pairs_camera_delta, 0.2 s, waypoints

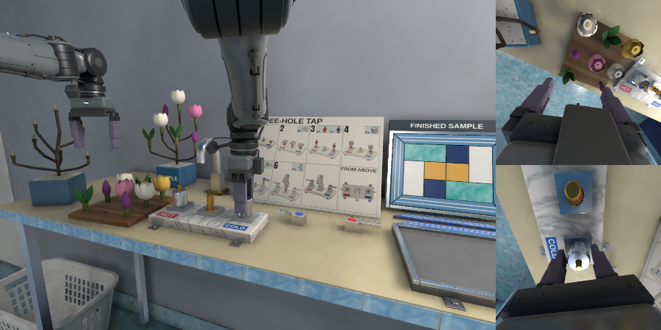R -9 94 621, 0 98 19, 27 -19 95, 47. L -411 -58 698, 0 98 20, 100 1 -9, 94. Base. Camera 275, 0 -98 -20

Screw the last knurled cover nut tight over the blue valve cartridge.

R: position x=+1 y=+0 z=+0 rotation rx=+0.1 ry=-49.2 rz=-9.7 | L: position x=+0 y=+0 z=+0 | base forward=+0 left=-1 turn_left=+0.0
